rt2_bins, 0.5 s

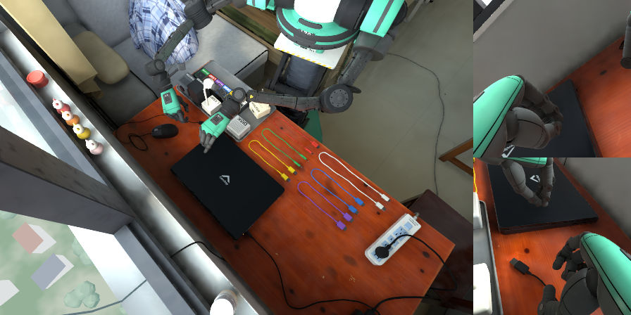R 536 -307 42, -21 31 -93, 83 56 0, 13, tips 17 27 106, 17 66 108, 6 43 74, -10 40 66, -22 39 60. L 612 -166 63, 41 -11 -90, -87 24 -43, 0, tips 15 -42 123, 21 -51 126, 4 -50 125, -12 -51 122, -28 -88 110. Base. Camera 917 175 878, -34 -23 -91, -49 87 -3

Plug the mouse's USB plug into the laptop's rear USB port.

0 122 151 118 128 128 130 221 128 128 128 128 128 128 128 128 128 128 128 128 128 128 128 128 128 128 128 128 128 255 128 128 128 128 128 128 128 128 128 128 128 128 128 128 128 128 128 128
